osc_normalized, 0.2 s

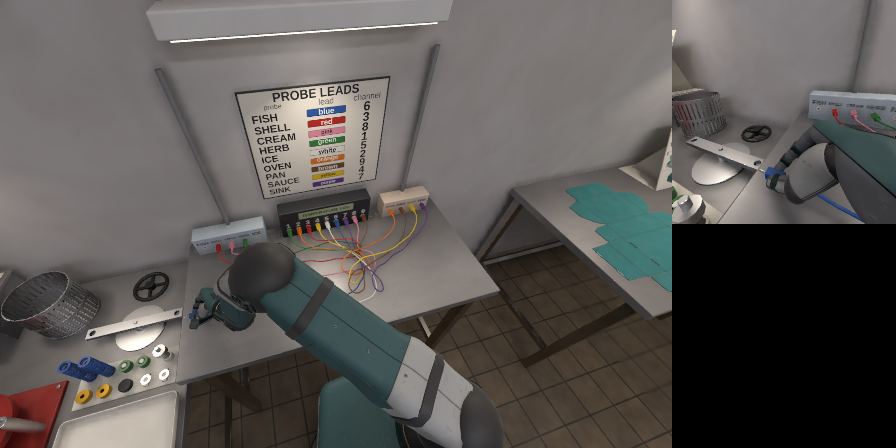R 361 595 880, -19 66 -73, 94 33 6, 1, tips 18 34 124, 17 55 125, 6 44 65. Base. Head 0 48. Camera 19 173 1660, 67 -1 -74, -1 -100 0

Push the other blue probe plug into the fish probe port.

[0.034, 0.001, 0.117, 0.053, 0.118, -0.095, 1.00, -0.010, -0.088, 0.056, -0.019, 0.088, 0.063, 0.000, 0.007, -0.016, 0.000, 0.000, 0.000, 0.000, 0.000]
